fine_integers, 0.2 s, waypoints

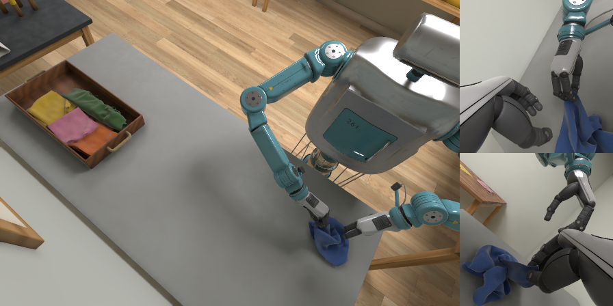R 444 52 920, 6 47 -88, 11 88 47, 0, tips 15 41 122, 21 56 124, 4 54 123. L 443 140 1011, 0 0 -100, -82 58 0, 34, tips 15 -23 124, 21 -71 125, 4 -71 125. Base. Camera 870 -165 1792, -45 -19 -87, -58 80 12
44450,5181,92023,1935,30128,7502,0,1523,4144,12188,2066,5559,12448,383,5437,12311,44298,13961,101076,-14449,27853,-42,3352,1510,-2279,12410,2107,-7116,12510,447,-7145,12528,0,0,0

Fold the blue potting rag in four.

44827,3007,94177,2622,30279,6532,0,1658,4936,11877,2017,4760,12149,390,5345,12271,44294,13940,101039,-14448,27854,-38,3383,1521,-2245,12416,2106,-7128,12513,446,-7139,12532,-3,-24,-1
